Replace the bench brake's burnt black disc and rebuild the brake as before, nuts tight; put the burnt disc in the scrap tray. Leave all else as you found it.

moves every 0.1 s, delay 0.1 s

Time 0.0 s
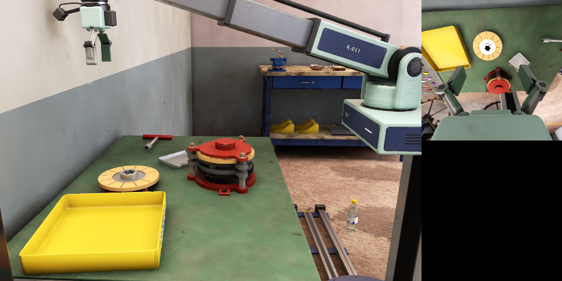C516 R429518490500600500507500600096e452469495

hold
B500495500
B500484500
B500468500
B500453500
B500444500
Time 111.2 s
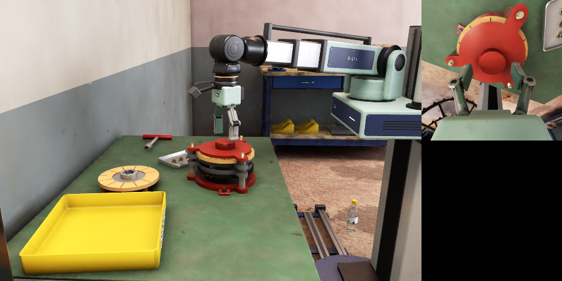C516 R510567493500600500456500590073e531512506

R500514500
R500513500
R500511500
R499509500
hold
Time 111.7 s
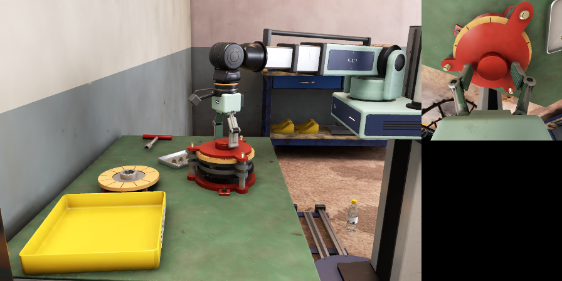C516 R510572493500600500456500590073e531516506

hold
hold
R500500500500500500460
R500500500500500500460
R501500500500500500460
R501500500500500500460
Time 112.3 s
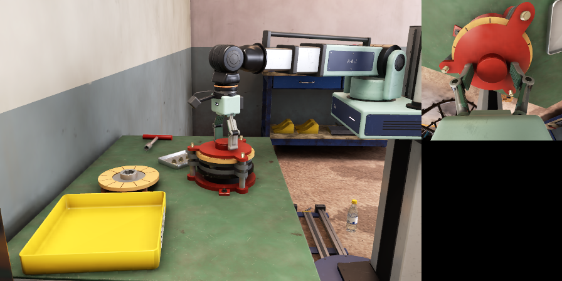C516 R509573493500600500456500590056e531517506

R501500500500500500460
R501500500500500500490
R501500500500500500490
R501500500500500500490
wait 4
R501497500
R501493500
R500487500
R500479500
R500474500
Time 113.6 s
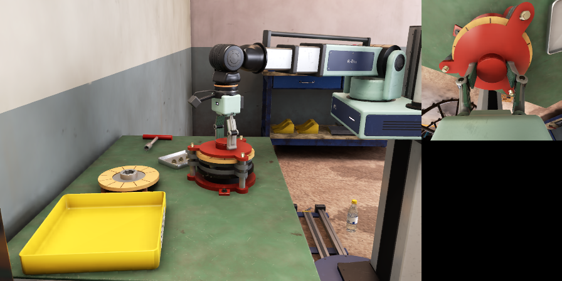C516 R510572493500600500456500590056e531516506

R500469502
R501469513
R501471527
R502480546
R503489559
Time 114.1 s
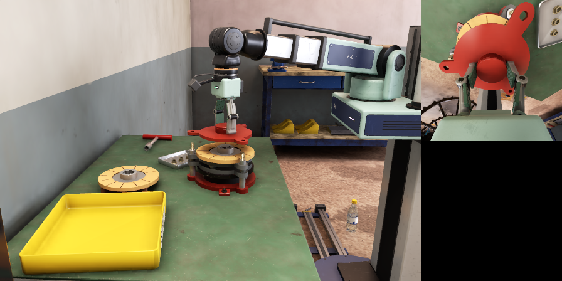C516 R510561496500600500456500590056e531507509

R503495567
R503497570
R503497570501500500500
R503498570
R503502570
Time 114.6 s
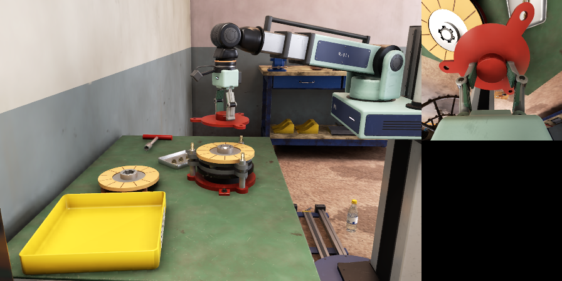C516 R510559524500600499456501590056e534506533

R503508569
R502518565
R502529559
R502541548
R502551537
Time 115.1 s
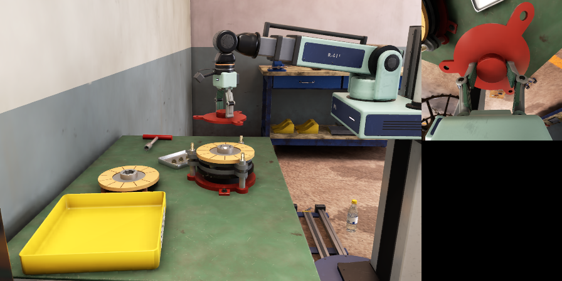C516 R511565552500600500456500590056e536511556

R501556523
R501555512
R500544504
R501531501
R500518500
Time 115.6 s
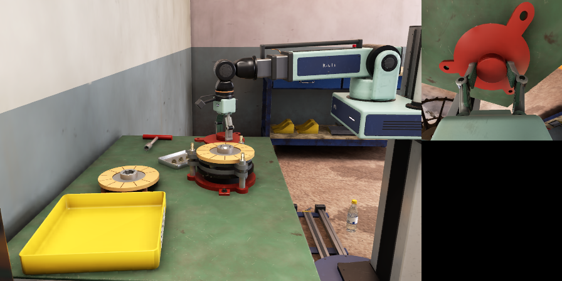C516 R512590563500600500456500590056e537533565

R501510500
hold
R501499500
hold
hold
R500497500
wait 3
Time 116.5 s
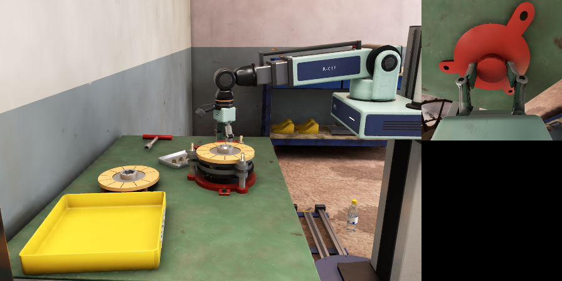C516 R512595563500600500456500590056e537535565

R500500500500500500517
hold
hold
hold
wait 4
R500494500
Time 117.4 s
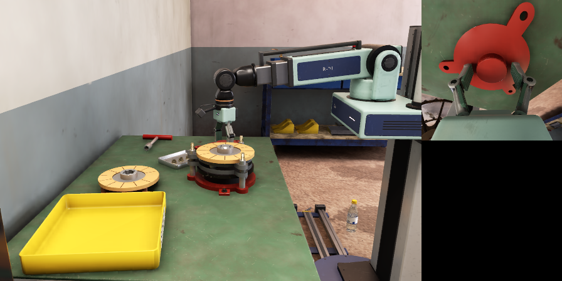C516 R512595563500600500456500590073e537535565

R500488500
R500477500
R500468499
R500454496
R500445489
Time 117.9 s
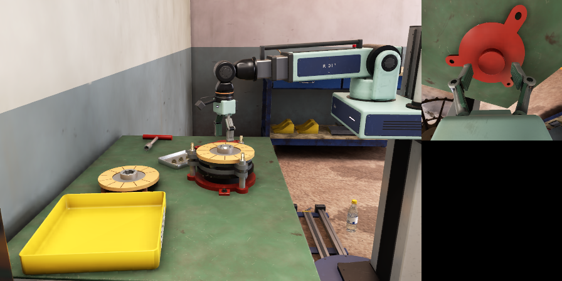C516 R512584562500600500456500590073e537527564

R500443476
R499447461
R498459447
R497470437500500499489
R497482431
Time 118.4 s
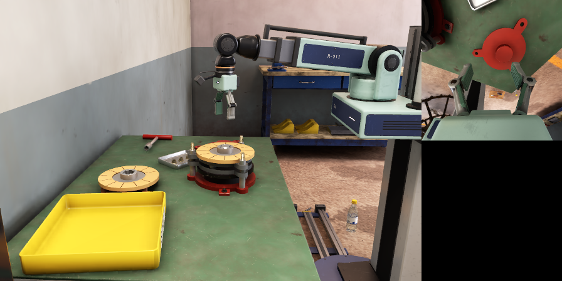C516 R511565549500600500456500590073e536512555

R497490429
R498496428
R498499428
R498500428
R498501429
